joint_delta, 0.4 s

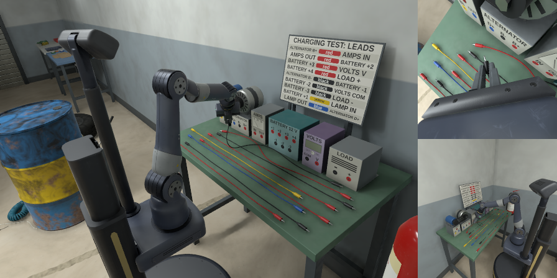R joints -17 23 85 24 51 -51, 529 214 116, 28 41 -87, 82 -57 0, 11. Torso joints 398. Base. Camera -215 -815 723, 45 75 -48, 82 -56 -10

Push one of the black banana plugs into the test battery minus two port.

R597453563469458577489 B500500500
